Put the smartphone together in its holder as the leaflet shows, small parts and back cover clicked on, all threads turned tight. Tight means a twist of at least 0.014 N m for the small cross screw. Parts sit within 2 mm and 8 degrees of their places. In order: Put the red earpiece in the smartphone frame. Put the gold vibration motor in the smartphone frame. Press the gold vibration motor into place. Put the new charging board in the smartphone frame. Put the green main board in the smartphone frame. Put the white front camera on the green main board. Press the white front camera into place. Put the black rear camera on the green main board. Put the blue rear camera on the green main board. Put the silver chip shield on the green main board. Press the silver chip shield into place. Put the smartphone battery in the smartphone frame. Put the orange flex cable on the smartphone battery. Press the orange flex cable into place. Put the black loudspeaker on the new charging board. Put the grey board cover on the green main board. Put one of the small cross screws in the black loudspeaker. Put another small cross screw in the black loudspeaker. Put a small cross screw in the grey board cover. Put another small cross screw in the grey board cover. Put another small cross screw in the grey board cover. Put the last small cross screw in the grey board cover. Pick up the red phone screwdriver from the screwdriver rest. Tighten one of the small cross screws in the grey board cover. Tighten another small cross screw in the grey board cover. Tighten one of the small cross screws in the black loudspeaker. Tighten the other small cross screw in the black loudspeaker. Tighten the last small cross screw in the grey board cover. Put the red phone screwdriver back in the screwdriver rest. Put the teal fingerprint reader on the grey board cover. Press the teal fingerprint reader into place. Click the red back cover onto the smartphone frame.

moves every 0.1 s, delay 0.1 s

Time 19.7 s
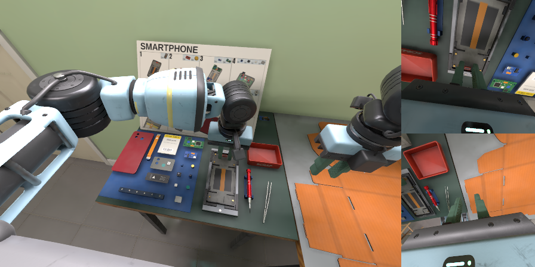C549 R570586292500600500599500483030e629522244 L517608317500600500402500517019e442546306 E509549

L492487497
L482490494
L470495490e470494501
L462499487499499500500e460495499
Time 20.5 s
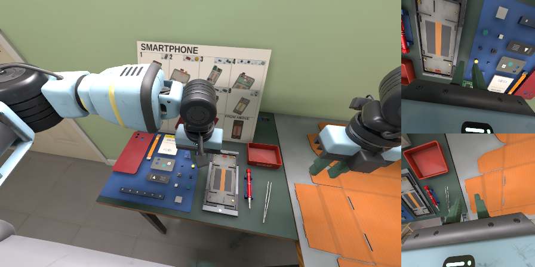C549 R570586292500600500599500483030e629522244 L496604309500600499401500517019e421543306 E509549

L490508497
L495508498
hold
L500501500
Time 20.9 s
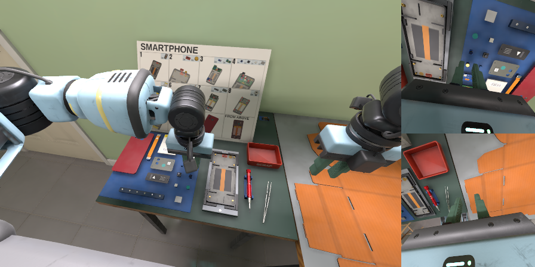C549 R570586292500600500599500483030e629522244 L492606308500600499401500517019e415544305 E509549

hold
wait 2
L500504500500506500500
L500507500500512500500
L499508500500514500500
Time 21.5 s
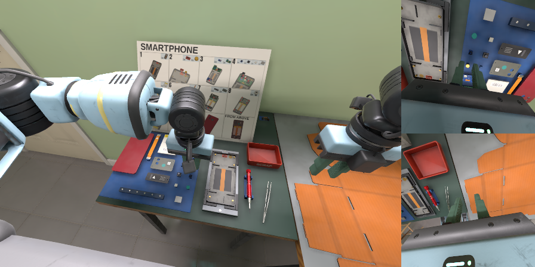C549 R570586292500600500599500483030e629522244 L492608308500600499403500525019e416545305 E509549

L499506501500513500500
L499504501500508500500
hold
L500500500
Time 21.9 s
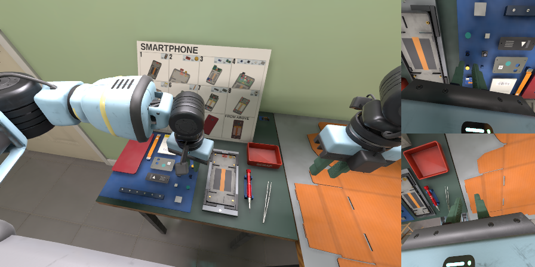C549 R570586292500600500599500483030e629522244 L491610308500600499407500537019e415546304 E509549

hold
L500500500500500500496
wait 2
L500500500500500500496
hold
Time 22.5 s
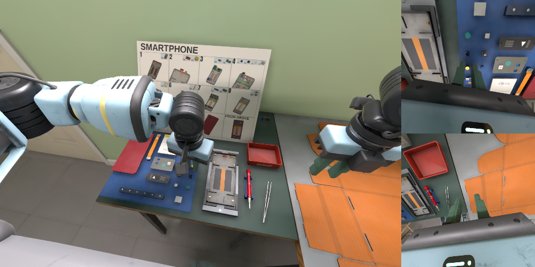C549 R570586292500600500599500483030e629522244 L491610308500600499407500537015e415546304 E509549

L500500500500500500497
hold
hold
L500499500
L500495500500500500497
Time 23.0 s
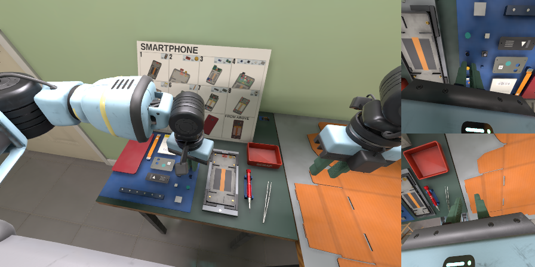C549 R570586292500600500599500483030e629522244 L491610308500600499407500537009e415546304 E509549

L501490500
L506486501500498500500
L514485503500497500500
L528490508500495500500e528493505
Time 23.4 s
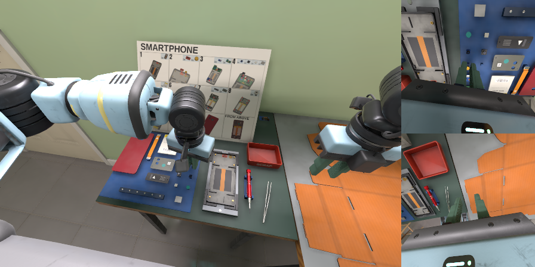C549 R570586292500600500599500483030e629522244 L492606308500600499407500536008e416544305 E509549

L541497511500492500500e540496505
L548500512500490500500e547500503
L548500512500491500500e549502501
L539501510500493500500e541502499
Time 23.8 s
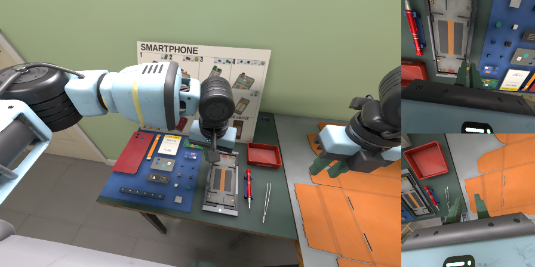C549 R570586292500600500599500483030e629522244 L508604313500600499403500526008e432543307 E509549

L529502507501494499500
L517505505501496499500
L508510502
L503507501
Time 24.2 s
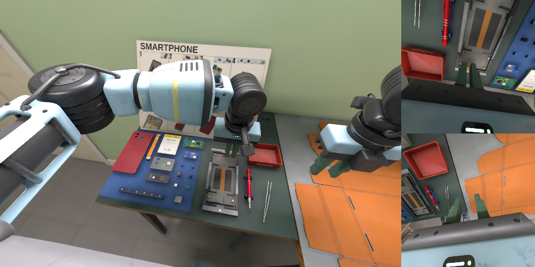C549 R570586292500600500599500483030e629522244 L521604316500600499401500517008e446544306 E509549

hold
hold
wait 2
L500502500
L500504500
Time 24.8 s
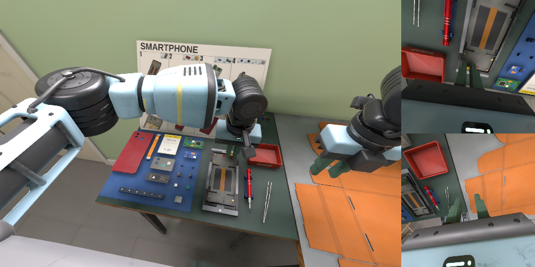C549 R570586292500600500599500483030e629522244 L522606316500600499401500517008e447545306 E509549

L500504500
L500503500
L500502500
hold
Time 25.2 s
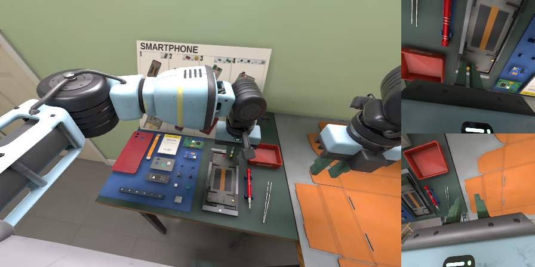C549 R570586292500600500599500483030e629522244 L522608316500600499401500517008e447546306 E509549

hold
L500500500499500500505
hold
hold
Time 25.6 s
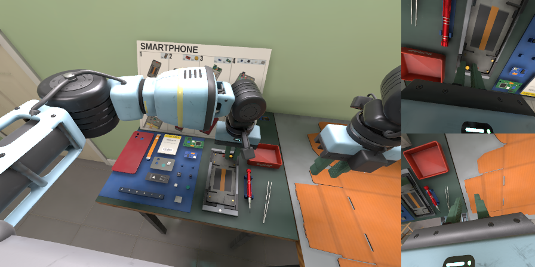C549 R570586292500600500599500483030e629522244 L522608316500600498401501517013e447546306 E509549

hold
L500499500
L500497500501500500500
L497497501
L492498501
L491501501
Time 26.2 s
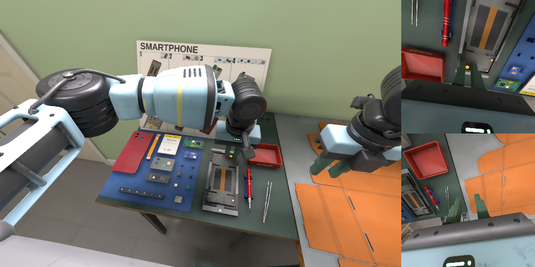C549 R570586292500600500599500483030e629522244 L521607316500600499401500517013e445545306 E509549

L495502501
L499504500
L500504500
L500505500
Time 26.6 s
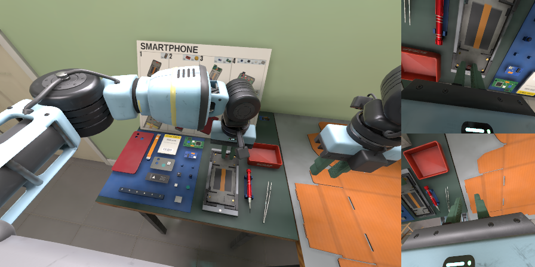C549 R570586292500600500599500483030e629522244 L519608317500600499401500517013e444546306 E509549

L500507500
L500508500
hold
L500503500
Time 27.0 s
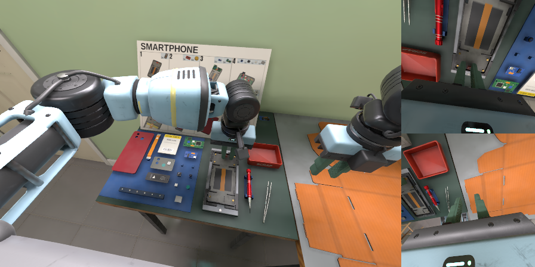C548 R570586292500600500599500483030e629522244 L519608317501600499401501517013e444546306 E509549

L500495500
L500492500
L500493499
hold
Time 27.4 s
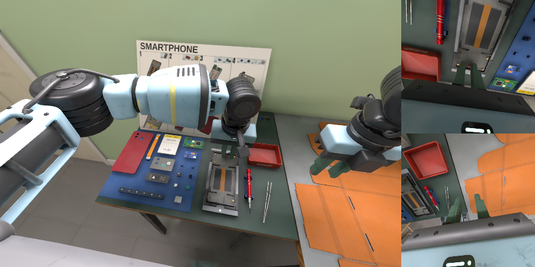C549 R570586292500600500599500483030e629522244 L519606317500600499401501517013e444545306 E509549

hold
hold
L497496501500500500503
L493492501e494492501
L484493501
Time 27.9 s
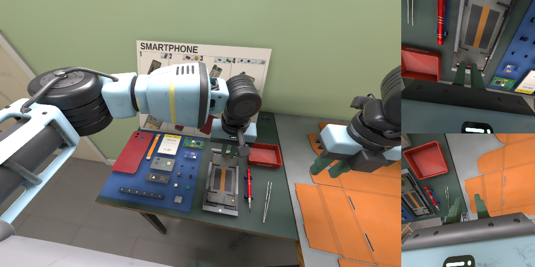C549 R570586292500600500599500483030e629522244 L518604317500600499401500517016e442543306 E509549

L475498502
L464500504
L456500504
L459500504e461497497
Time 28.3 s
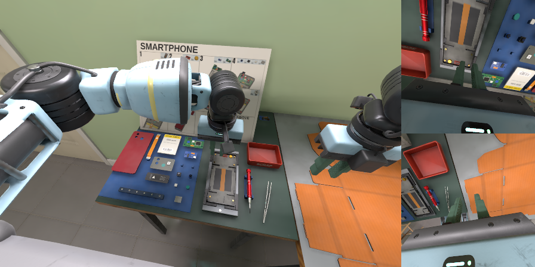C549 R570586292500600500599500483030e629522243 L508603317500600499401501517016e433543307 E509549

L469502503
L481506502
L490509501
L496506500
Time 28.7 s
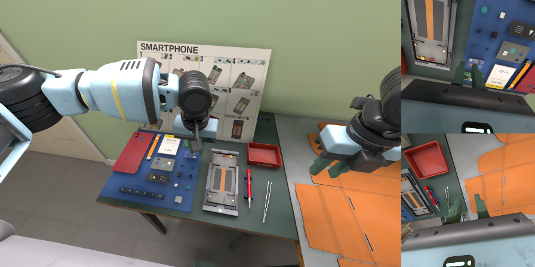C549 R570586292500600500599500483030e629522244 L494605319501600499401501517016e419543305 E509549

L499503500
hold
hold
hold
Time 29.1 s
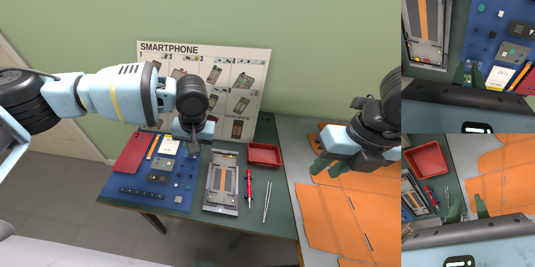C549 R570586292500600500599500483030e629522244 L493606319500600499401501517016e418544305 E509549

L500503500
L500506500
L500508500
L500507500
L500504500
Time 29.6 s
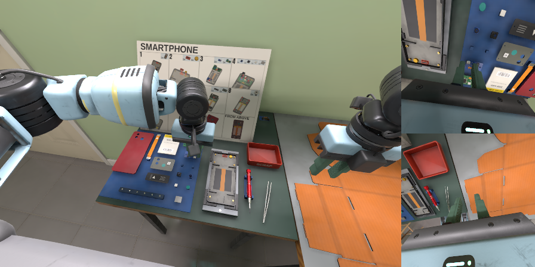C549 R570586292500600500599500483030e629522244 L493609319500600499401501517016e418546305 E509549

hold
hold
L500500500500500500496
hold
hold
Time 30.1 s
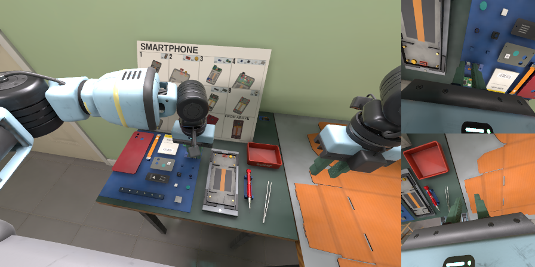C549 R570586292500600500599500483030e629522244 L493610319500600499401501517016e419546305 E509549

L500500500500500500497
hold
L500500500500500500497
hold
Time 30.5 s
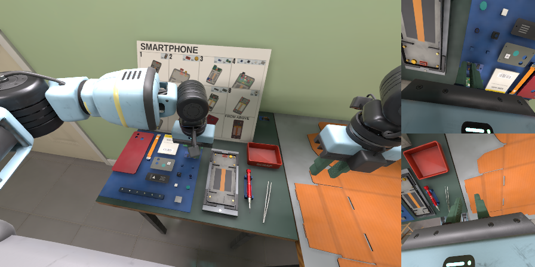C549 R570586292500600500599500483030e629522244 L493610319500600499401501517009e419546305 E509549

hold
L500499500
L500495500
L500491499
L502487496
